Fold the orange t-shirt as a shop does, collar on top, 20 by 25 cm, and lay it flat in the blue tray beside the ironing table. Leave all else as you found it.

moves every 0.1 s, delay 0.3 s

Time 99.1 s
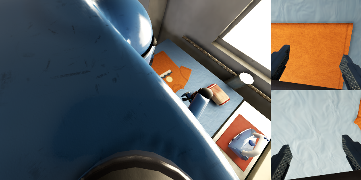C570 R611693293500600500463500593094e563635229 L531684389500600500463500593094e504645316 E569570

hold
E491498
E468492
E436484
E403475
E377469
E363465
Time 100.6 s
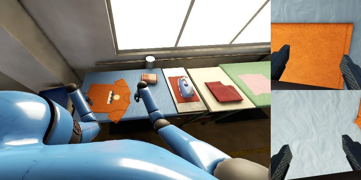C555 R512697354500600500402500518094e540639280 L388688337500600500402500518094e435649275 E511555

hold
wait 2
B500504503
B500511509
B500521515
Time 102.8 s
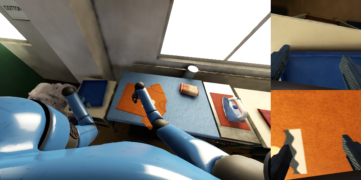C555 R511697354500600500401500517094e541639280 L388688335500600500401500517094e436649274 E510555

hold
hold
L498501500
hold
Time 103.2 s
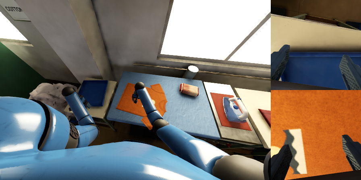C555 R510697354500600500401500517094e539639280 L386687335500600500401500517094e434649275 E510555

hold
hold
R506497501500497500466 L508499505500503500466
R510494503500494500500 L514500510500507500500
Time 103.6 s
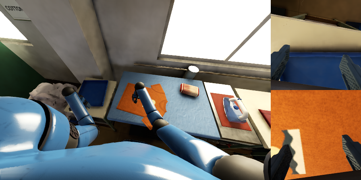C555 R510697354500600500401500517094e540639280 L387688335500600500401500517094e435649274 E510555

R513493504500492500500 L517500513500509500500
R514493505500491500500 L519499515500510500500
R516491505500491500500 L522498517500511500500
R518490506500490500500 L524498518500512500500
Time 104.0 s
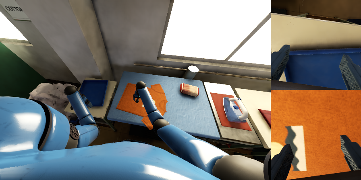C555 R514695356500600500400500509074e541639280 L392688339500600500403500525090e436649276 E510555

R519490506500489500500 L525497519500513500500
R520489506500488500500 L526497519500514500500
R520489506500487500500 L528497520500515499500
R521489507500487500500 L529496522500515499500
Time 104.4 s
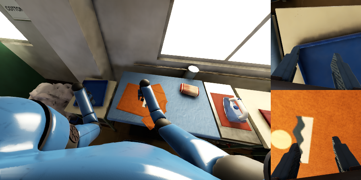C555 R521691358500600500400500494060e544639282 L402687347499600500410500543060e438649279 E510555

R522488508500487499500 L529494523501515500500
R523488507500487499500 L530494523501516500500
R524487507500486500500 L531493524500516500500
R524487508500486500500 L532492524500516500500
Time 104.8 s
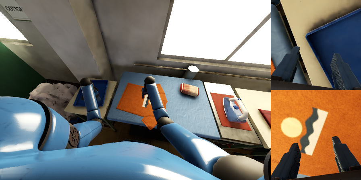C555 R531686361500600500403500474060e547638284 L415685357500600500422500562060e441647284 E510555

R524487508500486500500 L533492524500517499500
R524487508500486500500 L533491525500517499500
R524487508500485500500 L533490525500517500500
R524487508500485500500 L533489525501517500500
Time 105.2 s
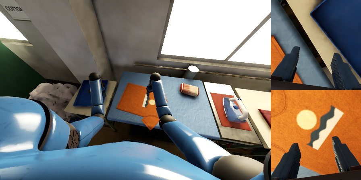C555 R541680365500600500411500454060e551637287 L429682368500600500440500580060e444644292 E510555

R524487507500486499500 L532488525501517500500
R524486507500486499500 L532488524500517500500
R524487508500486500500 L531487523500516499500
R523488507500486500500 L530487523500516499500
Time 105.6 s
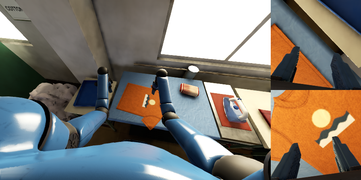C555 R552675368500600500424500435060e555634290 L443678379499600500463500593060e448639302 E510555

R522488507500487500500 L530486523500516500500
R522488507500487500500 L530486522500515500500
R521488507500488500500 L528486521501514500500
R520489506500488500500 L526486520501514500500
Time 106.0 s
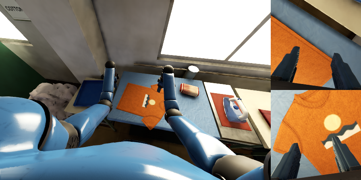C555 R562669372500600500439500420060e560631294 L457672389500600499488501599060e454632312 E510555

R518490506500489500500 L525487519500513499500
R517490505500490499500 L524487518500512499500
R516490505500490499500 L522487517501511500500
R515492504500491500500 L520488515501510500500
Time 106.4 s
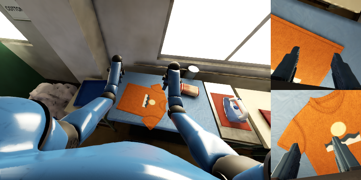C555 R571665375499600500455500411060e564627298 L469666399500600500509500600060e459622321 E510555

R513493504500492500500 L517489513500509500500
R511493503500493500500 L515490511500508500500
R506496502 L509494507500505500500
hold
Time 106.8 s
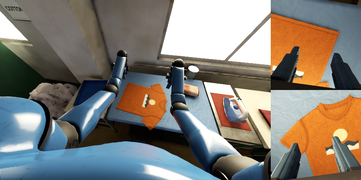C555 R578661377500600500468500405060e567624301 L477661405500600500524500597060e464613328 E510555

R500499500
hold
hold
hold
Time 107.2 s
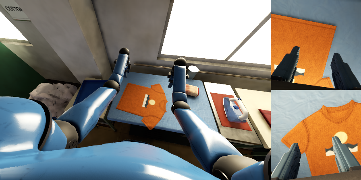C555 R579660377500600500471500404060e568623302 L480660407500600500529501596060e466610329 E510555

R500501499 L501501500
R500506499e500507499 L500506500e500508499
R500513500e500514500 L500512499e500515499
R500519500e500519500 L500519499e500521499
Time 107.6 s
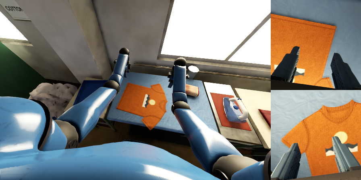C555 R579660377500600500471500404060e568623302 L480660407500600500529500596060e466610329 E510555

R500523501e500522499 L500523501e500522499
R500526500e500523499 L500527500e499523499
R500525500e500523499 L500525500e499522499
R500523499e500522499 L500523500e500522499
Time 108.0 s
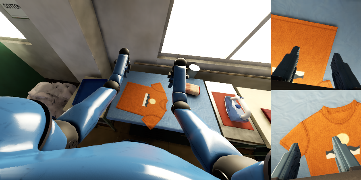C555 R580661378500600500471500404060e568623302 L480661407500600500529500596060e466610329 E510555

R500521499e500522499 L500520500e500522500
R500521500e500522500 L500520499e500522499
R500520500e500521500 L500520499e500522499
R500519500e500521500 L500520500e500521499
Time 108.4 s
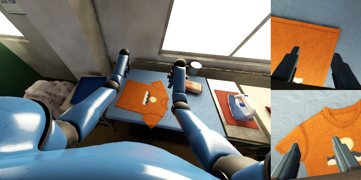C555 R580662377500600500471500404060e568624301 L480662407500600500529500596060e466610329 E510555

R500520500e500521500 L500520500e500521500
R500520500e500521500 L500520500e500522500
R499519500e500521500 L500519500e500522500
R499514499e500520500 L500514500e500521500
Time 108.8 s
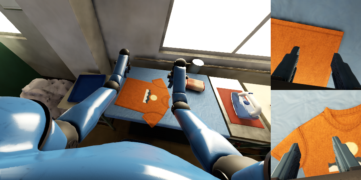C555 R580662377500600500471500404060e568623301 L480661407500600500529500596060e466610329 E510555

R500507499e500512500 L500507500e500513500
Le500503499
R500500500
hold
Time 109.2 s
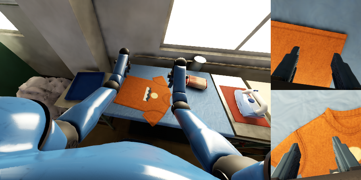C555 R579659377500600500471500404060e568623301 L480659407500600500529500596060e466610329 E510555

hold
hold
R500504500 L499505500
R500508500 L499509500
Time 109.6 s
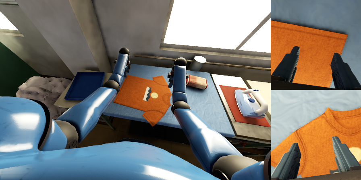C555 R579660378500600500471500404060e568623302 L480659407500600500529500596060e466610330 E510555

R499512500 L499512500
R499514500 L499514501
R499515500 L498516501
R499516501 L498516501
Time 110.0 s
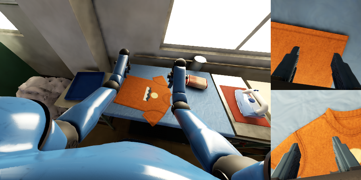C555 R579663378500600500471500404060e568624301 L480663408500600500529500596060e466610329 E510555

R499517501 L499516501
R499517501501499500500 L499517501501500499500
R498517501 L498517501
R498516500 L498516501
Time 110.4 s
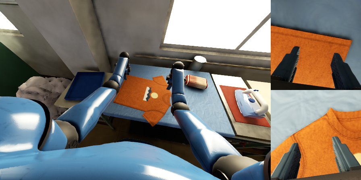C555 R579670378500600500471500404060e567625300 L479670408500600499529501596060e465610330 E510555

R499514500 L499515501
R499514501 L499514501
R499512501 L499512501
R500509500 L499509501
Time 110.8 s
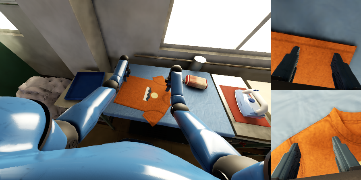C555 R578677378500600500472500404060e567626299 L478678409500600500529500596060e465609330 E510555

R500505500 L499505500
hold
hold
hold
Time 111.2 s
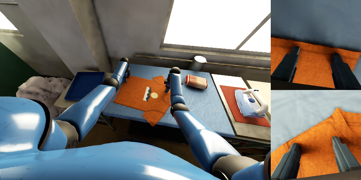C555 R578682379500600500472500404060e567626299 L478682409501600500529500596060e465606332 E510555

hold
hold
hold
R500502500 L500502500
R500503500 L500503500
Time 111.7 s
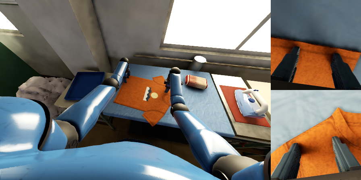C555 R578682379500600500472500404060e567626300 L478682409501600500529500596060e465606332 E510555

L500503500
hold
hold
R500502500500500500490 L500503500500500500490
R500502500500500500490 L500502500500500500490
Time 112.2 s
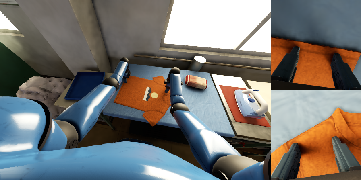C555 R578682379500600501472501404060e567626300 L478682409501600500529499596060e465606333 E510555

R500502500500500500490 L500502500500500500490
hold
R500502500500500500490 L500502500500500500490
hold
R500502500500500500497
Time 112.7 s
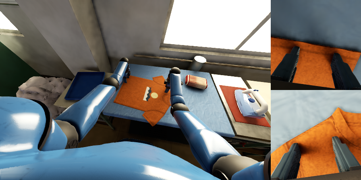C555 R578682379500600500472500404051e567626300 L478682409500600500529499596050e465606332 E510555

hold
hold
hold
R500502501500500500490 L500502500500500500490
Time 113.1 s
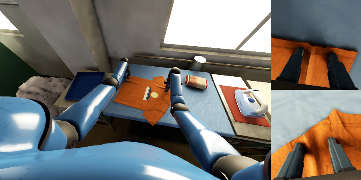C555 R578682379500600500472500404046e567626300 L478682409500600501529499596045e465606332 E510555

hold
R500502501500500500497
hold
hold
hold
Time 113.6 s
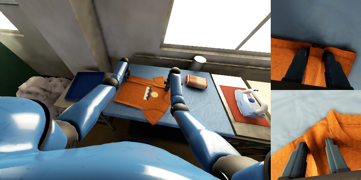C555 R578682379500600500472500404034e567626300 L478682409500600501528499596036e465606332 E510555

R500502500500500500490 L500502500499500500490
L500502500499500500490
R501502501500500500497 L500502500500500500490
hold
hold
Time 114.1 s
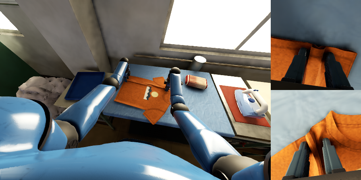C555 R578682379500600500472500404025e567626300 L478682409500600500528500596036e465605333 E510555

L500502500500500500496
hold
hold
hold
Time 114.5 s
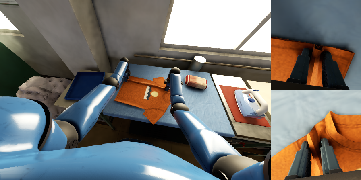C555 R578682379499600500472500404022e567625300 L478682409500600500528499596024e465606332 E510555

hold
R500502500500500499490 L500502500500500500490
hold
L500502500499500500497
hold
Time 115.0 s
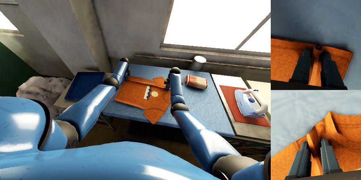C555 R578682379500600500472500404022e567626300 L478682409500600501528499596013e465606332 E510555

R501502500500500500497
hold
hold
hold
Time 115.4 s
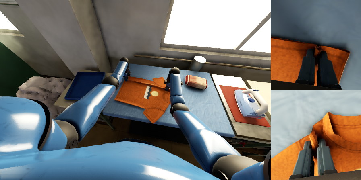C555 R578682379500600500472500404010e567626300 L478682409500600500528500596011e465604333 E510555

R500502501500500500495 L500502500500501500494
R500502501500500500495 L500502500500501500494
L500502500500500500495
hold
hold
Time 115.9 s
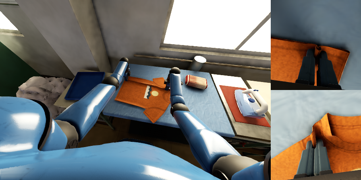C555 R578682379500600501472500404005e567626300 L478682409500600500529500596010e465605333 E510555

R500502500500500500490
hold
hold
hold
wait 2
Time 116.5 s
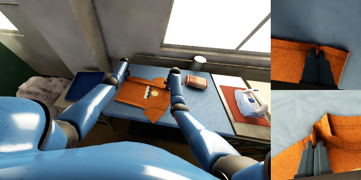C555 R578682379500600501472501404004e567626300 L478682409500600500529500596004e465605333 E510555

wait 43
R500497500 L500498499501500500500
R500492498501501500500 L500493499
R500489498 L500489498501500500500
R500487497502500499500 L500486498502500499500
R500484497 L500485497
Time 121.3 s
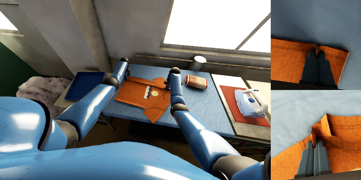C555 R578681378500600501472501404004e567627299 L478681409500600501529499596004e465608330 E510555

R499484497502500499500 L499485497502500500500
R500484498502500499500 L500484498502500500500
R500484497502500499500 L500484498502500499500
R500482498 L500482498502500499500
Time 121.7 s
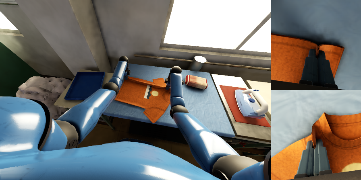C555 R578675377501600503471504404004e566628297 L478675408501600503529496596004e464614327 E510555

R500481498502500500500 L499482497502500499500
R500480499503500499500 L499481497502500499500
R500480499504500499500 L499481497503500499500
R500479500505499498500 L499479498505500499500
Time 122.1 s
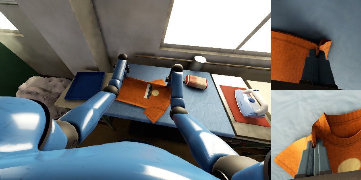C555 R578667376502600506472507404004e566629296 L478668407502600507529493595004e463617324 E510555

R501478501506499498500 L499479498506499499500
R500477501507499498500 L500479498507499498500
R500477501508499498500 L500478497507499498500
R501476501508499498500 L499477497507499498500
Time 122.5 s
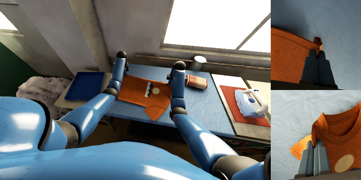C555 R578658376504599514473514405004e566630295 L477659406504599513528486595004e463621322 E510555

R501475502508499498500 L499476497507499498500
R501475502508499498500 L499477497508499498500
R500475502508500498500 L499477498508499498500
R500475502508500498500 L499476498507499498500
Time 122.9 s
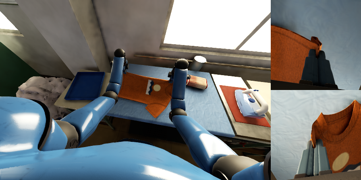C555 R578648377506597525475526407004e565631294 L477649405507597524526475593004e462625319 E510555

R501475501508499497500 L499475498507499498500
R501474501508499497500 L499475498508499497500
R500474502508499498500 L500475499508499497500
R500474502509499498500 L500475500508499498500
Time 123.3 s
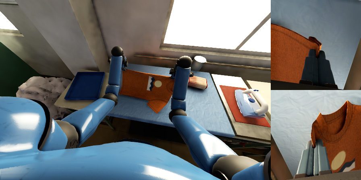C555 R578637378509593537476538411004e565631294 L477638404509593535524464590004e461627317 E510555

R501475502509499498500 L500475501508499498500
R501476503508499498500 L500475502508499498500
R502475505508499498500 L500475503508499498500
R503475507508499498500 L501475504508499498500
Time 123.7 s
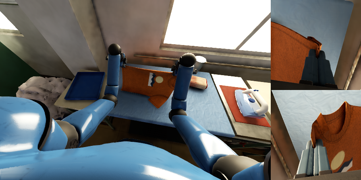C555 R578625379512587548479550416004e565631294 L477627404512588546521452585004e461627316 E510555

R503476509508498498500 L502475504508499498500
R504476510508498498500 L503476505508499499500
R504476510508499498500 L503476506508499499500
R504477511508499498500 L503476506508499498500
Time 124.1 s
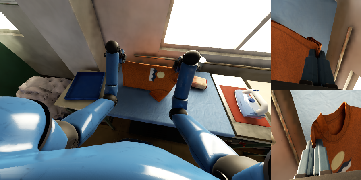C555 R579614381513580559482560422004e565629297 L477616405514581557518441579004e461626317 E510555

R504477512508499498500 L503476506508499498500
R504478511507499499500 L502477506508499498500
R503478511507499499500 L502478507507499498500
R502479511507499498500 L502479507507499499500
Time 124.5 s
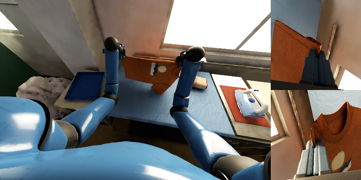C555 R581604386514572568486569429004e566626299 L478606408515573567515432572004e462624319 E510555

R502481510507499498500 L502479506507499499500
R502482510506500499500 L501480506506499499500
R502482509504500500500 L501482507505499499500
R501483509504499499500 L501483507504499499500
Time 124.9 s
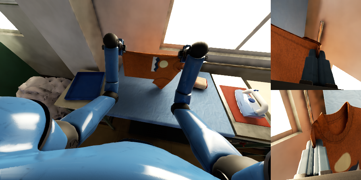C555 R582595391514564575488576437004e567622302 L479596411515565574513424564004e463622321 E510555

R502484510504499499500 L501483508504499499500
R502486510504499499500 L501484508504499499500
R502486509504499499500 L501486507503499499500
R501487508503500500500 L501487507503499499500
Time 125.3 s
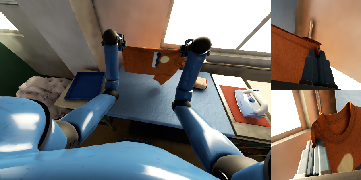C555 R583588396514559579490581442004e568619305 L480588414515559579511420558004e464619323 E510555

R501488508503500500500 L501487507503500500500
R501489507503499499500 L501488506503500500500
R502491506503499499500 L501490505503499500500
R501494504 L501494503
